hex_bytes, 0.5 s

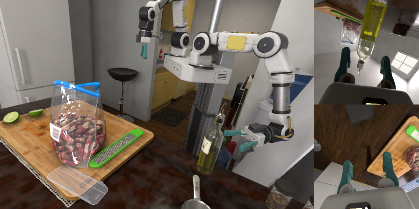R -60 105 898, 0 100 0, 23 0 -97, 72. L 310 304 473, -96 17 -22, 23 0 -97, 72. Camera 432, 5 39 92, 99 -12 0

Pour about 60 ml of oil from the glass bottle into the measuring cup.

7FC8018018008008000007FB809B22800800800000
